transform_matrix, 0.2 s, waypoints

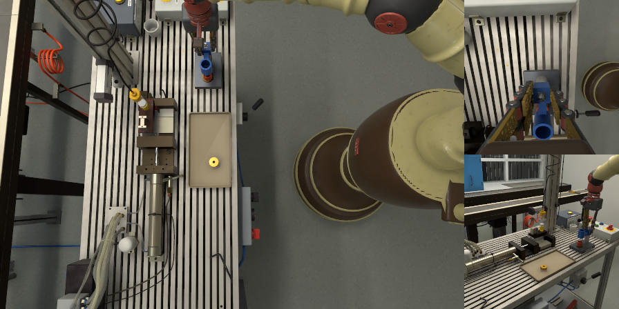R 757 -210 110, 0 -1 -100, -99 -16 0, 28. Camera 610 251 985, 2 -15 -99, -99 -14 0
matrix: 0.158 -0.987 -0.003 0.757 -0.987 -0.158 -0.008 -0.210 0.007 0.004 -1.000 0.110; gripper: 0.028

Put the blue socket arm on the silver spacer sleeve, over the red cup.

matrix: 0.158 -0.987 -0.001 0.756 -0.987 -0.158 -0.007 -0.209 0.006 0.002 -1.000 0.110; gripper: 0.043
